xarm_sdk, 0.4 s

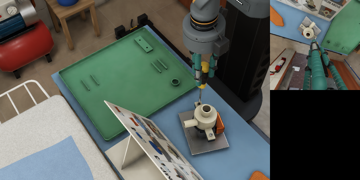R 483 295 1075, -5 4 -100, 88 -46 -6, 38. Base. Camera 933 727 1862, -28 -51 -81, -83 55 -6
arm.set_servo_cartesian([482.7, 294.8, 1074.8, -176.6, -0.8, 62.4])
arm.set_gripper_position(251)
base.move(0.0, 0.0, 0.0)

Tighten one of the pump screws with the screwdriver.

arm.set_servo_cartesian([484.9, 288.6, 1071.9, -176.8, -0.8, 40.7])
arm.set_gripper_position(190)
